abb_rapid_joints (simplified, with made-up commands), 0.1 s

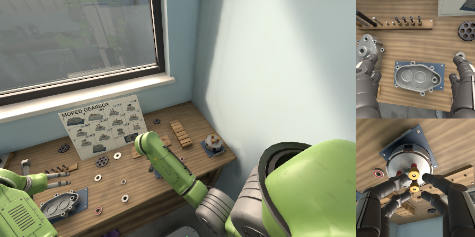R joints -25 -32 81 61 124 121 99, 478 -86 111, 27 -16 -95, 49 87 0, 23, tips 19 -20 146, 18 19 146, -18 17 146, -18 -17 146. L joints 26 -28 81 63 146 111 -152, 511 394 165, 40 14 -91, 3 -99 -15, 126, tips 18 74 147, 18 -74 147, -18 -74 147, -18 74 147. Torso joints 785. Base. Camera 106 -32 773, 64 -28 -72, -41 -91 0
T_ROB_R: MoveAbsJ [-24.5,-32.2,80.5,60.8,123.7,120.9,98.8], v10, fine, tool0;
T_ROB_R: g_MoveTo 23.3;
T_ROB_R: Set_thumb [18.5,-20.2,146.3];
T_ROB_R: Set_index [18.4,19.1,146.0];
T_ROB_R: Set_middle [-18.4,17.1,145.6];
T_ROB_R: Set_ring [-18.4,-17.2,145.7];
T_ROB_L: MoveAbsJ [25.7,-28.2,81.5,63.0,146.2,111.4,-151.6], v10, fine, tool0;
T_ROB_L: g_MoveTo 126.1;
T_ROB_L: Set_thumb [18.4,74.0,146.6];
T_ROB_L: Set_index [18.4,-74.1,146.5];
T_ROB_L: Set_middle [-18.4,-74.1,146.5];
T_ROB_L: Set_ring [-18.4,74.1,146.5];
Set_torso [785.0];
Set_base [0.0,0.0,0.0];

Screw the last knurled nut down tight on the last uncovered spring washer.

T_ROB_R: MoveAbsJ [-20.9,-36.7,81.3,64.9,135.2,113.4,75.4], v200, fine, tool0;
T_ROB_R: g_MoveTo 24.5;
T_ROB_R: Set_thumb [18.6,-20.2,146.7];
T_ROB_R: Set_index [18.4,20.5,147.0];
T_ROB_R: Set_middle [-18.4,19.2,146.2];
T_ROB_R: Set_ring [-18.4,-19.3,146.3];
T_ROB_L: MoveAbsJ [25.7,-28.2,81.5,63.0,146.2,111.3,-151.6], v10, fine, tool0;
Set_base [-0.1,0.0,0.0];
